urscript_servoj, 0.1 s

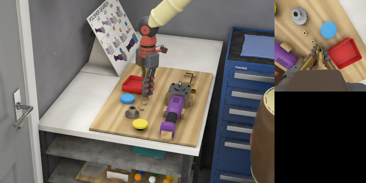R joints 8 25 29 84 0 43 -55, 639 -80 54, -1 0 -100, 74 -67 0, 7. Torso joints 258. Base. Camera 385 1549 943, 15 -87 -48, -98 -19 2
servoj([0.1323, 0.4380, 0.5003, 1.4597, -0.0002, 0.7442, -0.9641])
rq_move(242)
set_torso([0.258])
set_base([0.000, 0.000, 0.0000])

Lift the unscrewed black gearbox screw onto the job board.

servoj([0.1315, 0.4395, 0.5043, 1.4614, -0.0011, 0.7348, -0.9631])
rq_move(255)
